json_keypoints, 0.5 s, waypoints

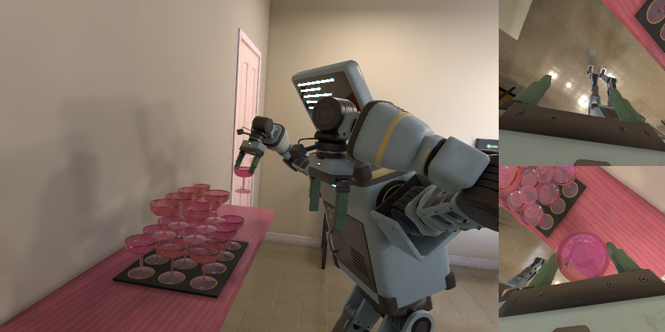R 358 -394 252, 39 20 -90, 45 -89 0, 89. L 325 317 272, 0 0 -100, 0 -100 0, 110. Base. Camera 641 947 465, -22 -96 -14, -98 21 6
{"right": {"points": [310.9, -417.9, 359.5, 333.1, -345.8, 251.5, 382.2, -443.0, 251.6]}, "left": {"points": [324.9, 316.9, 392.3, 325.1, 252.0, 272.2, 324.9, 382.0, 272.3]}, "base": [0.0, 0.0, 0.000]}

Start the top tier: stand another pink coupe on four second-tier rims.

{"right": {"points": [415.5, -258.5, 431.1, 446.2, -193.0, 322.9, 483.4, -286.9, 323.7]}, "left": {"points": [325.0, 317.3, 392.1, 325.2, 252.3, 272.2, 325.0, 382.3, 272.1]}}
